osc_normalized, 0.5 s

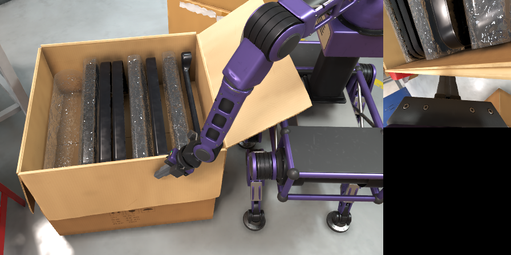R 256 -544 456, -11 -59 -80, 21 77 -60, 0. Camera 815 -443 1416, -61 0 -79, -2 100 1

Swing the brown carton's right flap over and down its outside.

[0.143, 0.058, 0.119, 0.005, -0.043, 0.019, 0.00]
